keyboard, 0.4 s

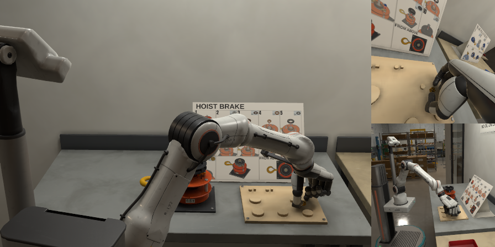R 393 813 1357, 0 100 1, 66 0 75, 11, tips 24 43 155, 25 90 157, 9 61 105, -14 57 94, -31 56 84. Base. Camera 1648, 0 36 93, 100 0 0

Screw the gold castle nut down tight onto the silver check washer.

> f1 x7 thumb 0 5 0 index 1 -4 0
